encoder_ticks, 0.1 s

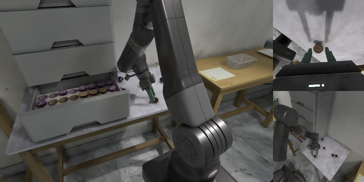R joints -4 41 99 -17 61 139, 448 -92 36, -30 -28 -91, 82 -56 -10, 45. Torso joints 324. Base. Camera -117 287 536, 74 -37 -57, -45 -89 -1
2001,2510,3175,1851,2742,3625,45,324,0,0,2048

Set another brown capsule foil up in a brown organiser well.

2001,2521,3181,1849,2725,3631,45,324,0,0,2048
